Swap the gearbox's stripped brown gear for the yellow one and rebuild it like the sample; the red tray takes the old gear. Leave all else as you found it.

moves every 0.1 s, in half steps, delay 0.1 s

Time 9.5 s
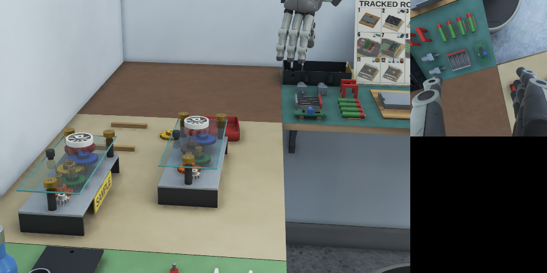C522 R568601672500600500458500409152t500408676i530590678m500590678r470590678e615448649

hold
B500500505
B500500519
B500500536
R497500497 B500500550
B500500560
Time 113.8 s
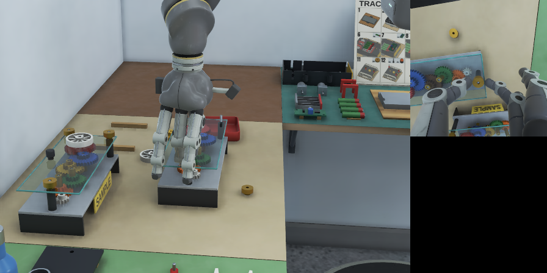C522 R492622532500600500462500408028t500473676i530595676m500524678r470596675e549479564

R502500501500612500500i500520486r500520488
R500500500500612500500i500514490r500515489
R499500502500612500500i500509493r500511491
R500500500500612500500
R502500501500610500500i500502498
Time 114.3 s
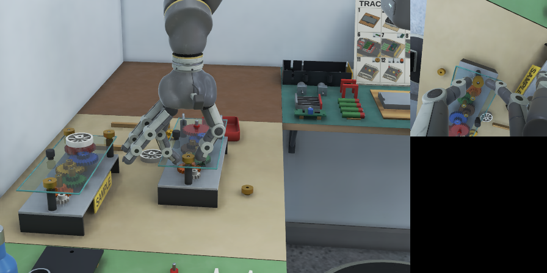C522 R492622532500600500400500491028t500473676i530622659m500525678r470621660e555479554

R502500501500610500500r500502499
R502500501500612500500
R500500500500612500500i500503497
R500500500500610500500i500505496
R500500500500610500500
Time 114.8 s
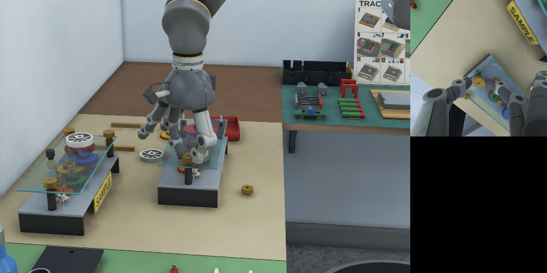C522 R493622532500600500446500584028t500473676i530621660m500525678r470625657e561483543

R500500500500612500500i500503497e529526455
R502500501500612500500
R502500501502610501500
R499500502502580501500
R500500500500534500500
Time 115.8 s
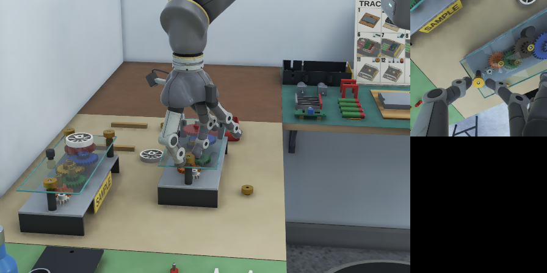C522 R493622532500600500562500578028t500473676i530625657m500525678r470625657e570491530

R500500500500486500500t500505500m500494500
R502500501500472500500t500502499i500499501m500497498
R501500503500444500500t500504498i500496504m500492497r500497502
R499500502500412500500t500507497i500493506m500488495r500493506
R500500500500396500500i500493506r500493506
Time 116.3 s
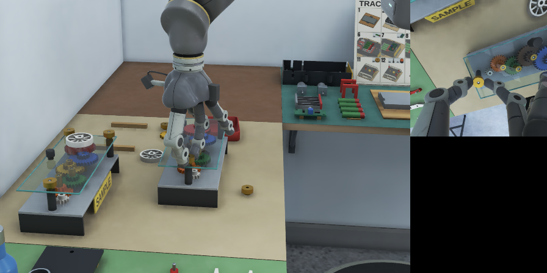C522 R493622532500600500532500595021t500476676i530623658m500520678r470623659e567488534

R500498500500390500500t500508497i500492506m500489496r500492506
R500498500500390500500i500492506r500492506
R500498500498390499500i500492506r500492506
R500498500498390499500i500492505r500492505
R500498500500390500500i500492505r500492505
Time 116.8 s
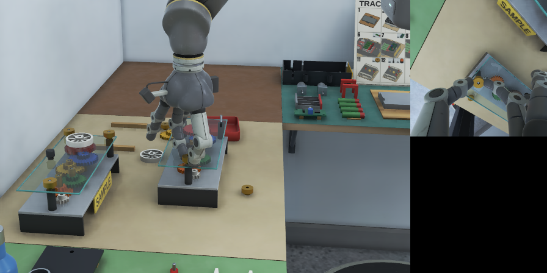C522 R493622532500600500441500581020t500477675i530613667m500520678r470613667e561482543

R500498500500390500500i500492505r500492505
R500498500500390500500i500492505r500492505
R500498500500390500500
R500498500500390500500
R500498500501390498500
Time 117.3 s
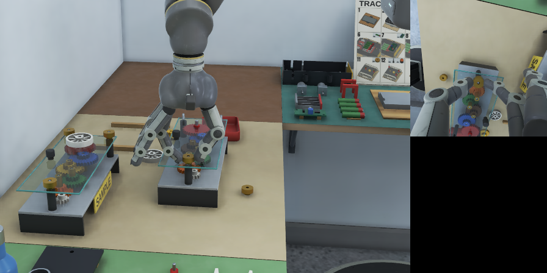C522 R493622532499600500401499487020t500477675i530601674m500520678r470601674e555479554

R500498500501390498500e481500534
R500498500500392500500
R502498501500390500500
R502498501500390500500
R502500501500390500500
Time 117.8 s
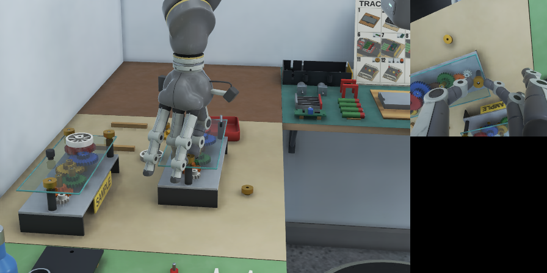C522 R493622532499600500464500407020t500477675i530600675m500520678r470600675e549479564

R502498501501390498500
R502498501501390498500
R502500501500390500500
R502500501500392500500
R502498501500420500500
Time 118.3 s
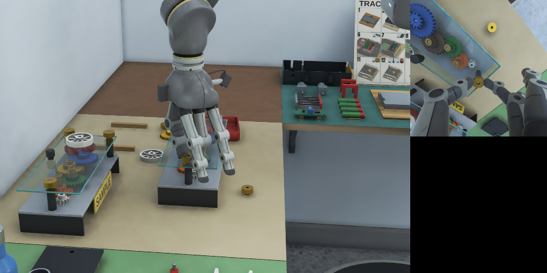C522 R493622532500600500564500423020t500477675i530600675m500520678r470599675e544480575

R500498500500466500500
R500500500500494500500
hold
Rt500507498
R502498501500504500500t500503499m500495499
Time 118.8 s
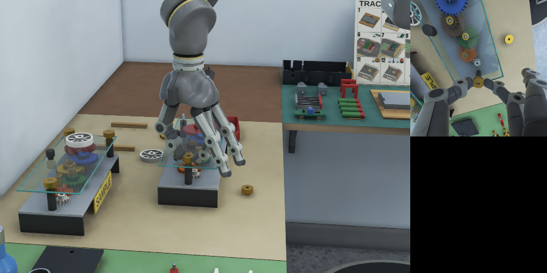C522 R493622532500600500587500451020t500477675i530600675m500520678r470599675e543482578

R502498501500508500500t500499500m500501500
R500500500500536500500t500498500m500502500
R500500500500578500500t500497500m500503500
R500498500500604500500t500498500e517490461
R500498500500612500500
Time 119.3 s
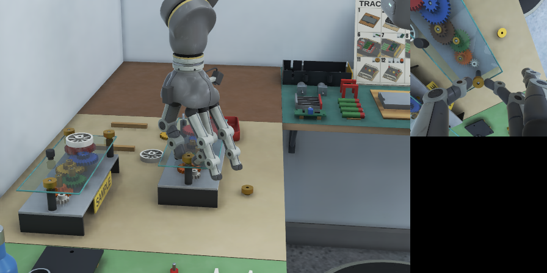C522 R493622532500600500568500427025t500474676i530600675m500522678r470599675e544481576

R500500500500614500500i500509494m500501500r500509494
R499500502500614500500i500514491m500501500r500514491
R499500502500614500500i500519487m500501500r500519487
R500498500500614500500i500516489m500501500r500516489
R500498500500616500500i500511491r500512491
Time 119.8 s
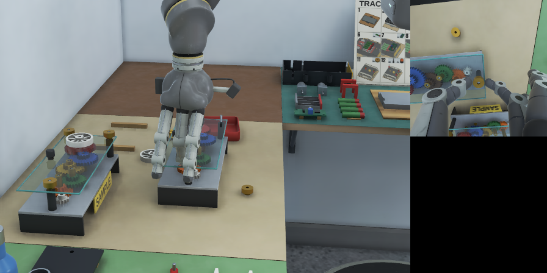C522 R493622532500600500466500406027t500473676i530612667m500524678r470612667e549479565

R500500500500616500500i500507494r500507494
R500500500500614500500
R500500500500614500500
R500500500500614500500r500504497
R501500503500614500500
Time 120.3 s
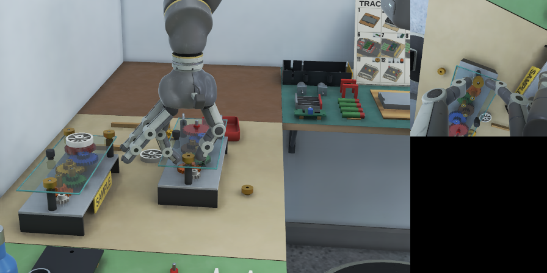C522 R493622532500600500401500489028t500473676i530624657m500525678r470621660e555479554

R501500503500614500500r500503497e528512453
R502500501500614500500
R501500498500612500500
R500500500500614500500
R501502503500614500500
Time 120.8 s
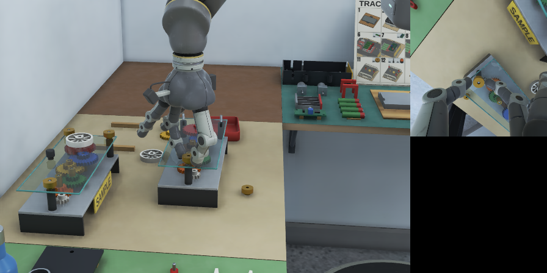C522 R493622532500600500446500584028t500473676i530624657m500525678r470625657e562483543

R500500500502614501500
R500500500502614501500
R501500498500612500500
R502500501500586500500
R500500500500540500500
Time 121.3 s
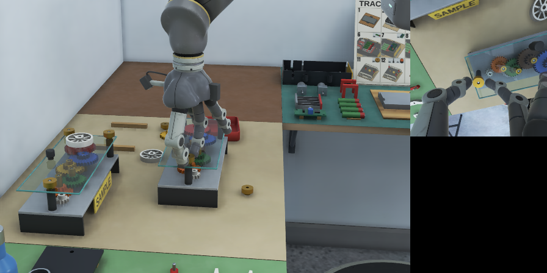C522 R493622532500600500558500581028t500473676i530624657m500525678r470625657e570490530

R499500502500508500500
hold
hold
Rt500505500m500495500
R500500500500494500500
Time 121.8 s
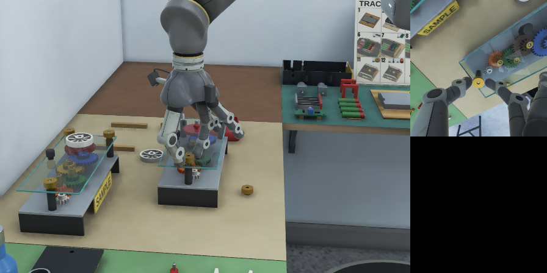C522 R493622532500600500566500575028t500473676i530624657m500525678r470625657e570491530

R500500500500480500500m500495500
R500500500500462500500t500501500m500499500
R499500502500430500500t500503499i500499501m500494498r500498502
R499500502500402500500t500506498i500493506m500490496r500493506
R499498502500392500500t500508497m500488495
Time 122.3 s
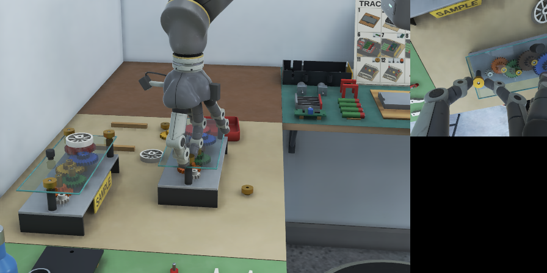C522 R493622532500600500519500598022t500476676i530623658m500521678r470623658e566487535

R499498502500390500500i500492506r500492506
R500498500500390500500t500508497i500492506m500488496r500492506
R500498500500390500500i500492506r500492506
R500498500500390500500i500492505r500492505
R500498500500390500500i500492505r500492505
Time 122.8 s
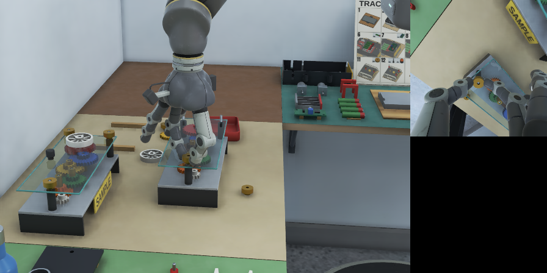C522 R493622532500600500430500572020t500477676i530612667m500520678r470612667e561482544

R499498502498390499500i500492505r500492505e478488537
R499498502498390499500i500492505r500492505
R500498500500390500500i500492505r500492505
R500498500500390500500
R500498500500390500500
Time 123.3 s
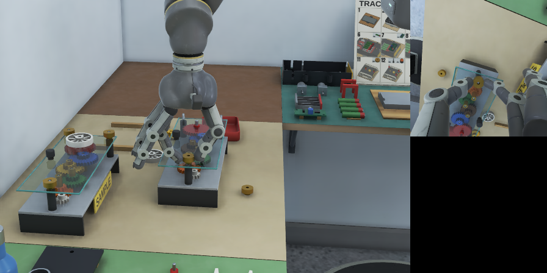C522 R493622532500600500407500463020t500477676i530599675m500520678r470600675e554479556

R500498500500390500500
R500498500500390500500
R500498500500390500500
R500498500500390500500
R500498500500390500500
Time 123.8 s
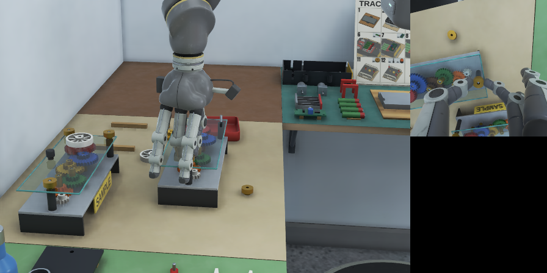C522 R493622532500600500477500403020t500477676i530598676m500520678r470598675e549479565

R500498500500392500500
R500498500500392500500
R502498501500390500500
R501500503500398500500
R499500502500438500500
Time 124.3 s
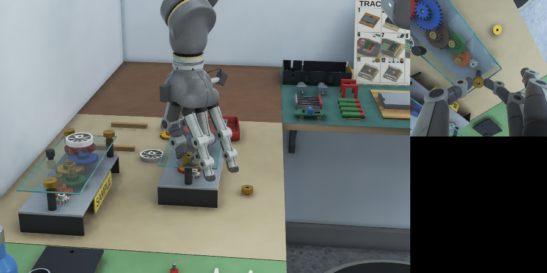C522 R493622532500600500573500432020t500477676i530598676m500520678r470598675e544480576

R500498500500478500500
hold
hold
hold
hold
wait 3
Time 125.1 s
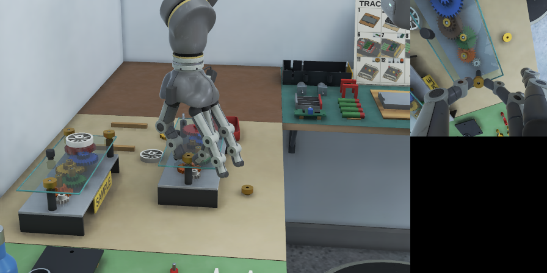C522 R493622532500600500585500447020t500477676i530598676m500520678r470598675e543481578

R502498501500506500500t500504499m500494498
R502498501500516500500t500501500m500499500
R500498500500554500500t500498500m500502500
R500498500500594500500t500497500m500503500
R500498500500612500500e520488458
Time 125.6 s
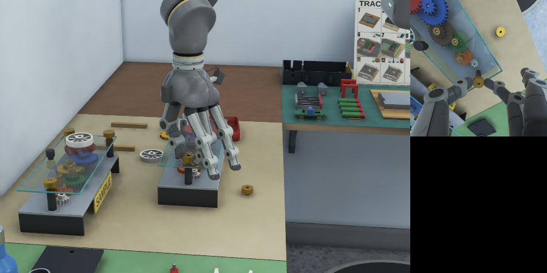C522 R493622532500600500565500424024t500475676i530598676m500522678r470598675e544481577

R500500500500614500500
R500500500500614500500i500508496m500501500r500507496
R499500502500612500500i500514491m500501500r500515491
R499498502500612500500i500518488m500501500r500520487
R500498500500612500500r500517488
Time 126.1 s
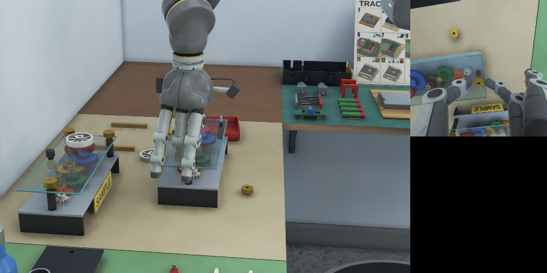C522 R493622532500600500462500407027t500473676i530607671m500524678r470608670e549478566

R500500500500612500500i500513490r500511491
R500500500500612500500t500499500i500509493r500507494
R502500501500612500500i500507494r500505496
R502500501500612500500
R499500502500612500500
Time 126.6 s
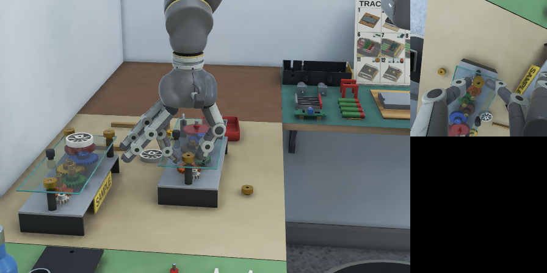C522 R493622532500600500400500491028t500473676i530623658m500525678r470624657e554479555

R499500502500612500500i500502498
R502500501500614500500i500503497r500501499
R502500501500612500500
R500500500500612500500e527518455
R500500500500612500500
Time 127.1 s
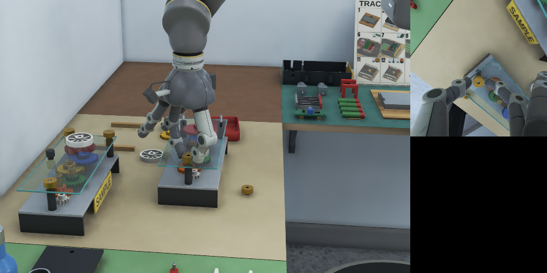C522 R493621532500600500446500584029t500473676i530622659m500525678r470624658e561482544

R500502500500612500500
R502500501500612500500
R502500501500612500500
R500500500502604501500
R500500500502564501500
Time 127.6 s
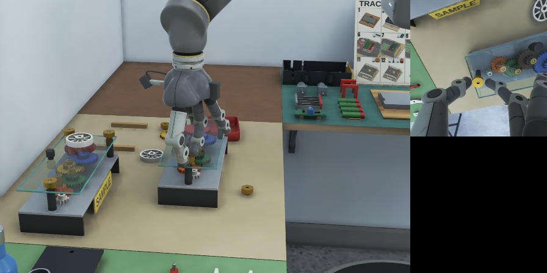C522 R493622532500600500550500587029t500473676i530622659m500525678r470623658e568488533

R500500500
R499500502500502500500
hold
Rt500504500i500502498m500496500
R500500500500496500500t500505500m500495500
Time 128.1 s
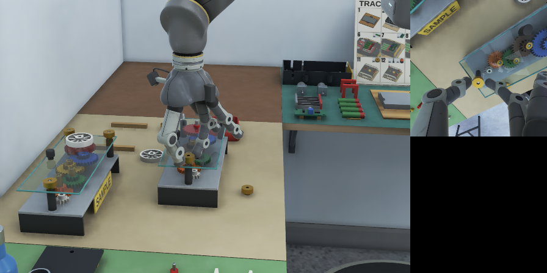C522 R493622532500600500565500576028t500473676i530622659m500524678r470623658e570491530

R502500501500492500500t500505500m500495500
R502498501500480500500t500502500i500503497m500495500
R500498500500464500500t500502499m500497499r500501499
R499500502500432500500t500505498i500501499m500493497r500499501
R499500502500402500500t500508497i500497503m500488495r500494505
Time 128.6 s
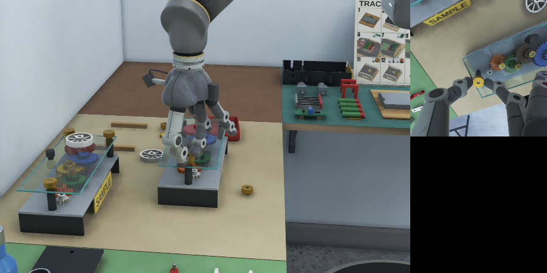C522 R493622532500600500546500589022t500475676i530621660m500521679r470623659e569489532

R499500502500392500500t500508497i500493505r500491507
R499500502500390500500t500508497i500492506r500491507
R500498500498388499500i500492506r500492506
R500498500498390499500i500492505r500492505
R500498500500390500500i500492505r500492505
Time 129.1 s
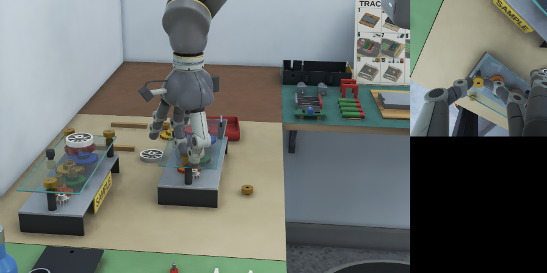C522 R493622532500600500445500584020t500476676i530612668m500520678r470612667e562483542

R500498500500390500500i500495503r500492505e481488534
R500498500500390500500i500494503r500492505
R500498500500390500500
R500498500500392500500i500495503
R500498500500392500500i500495503
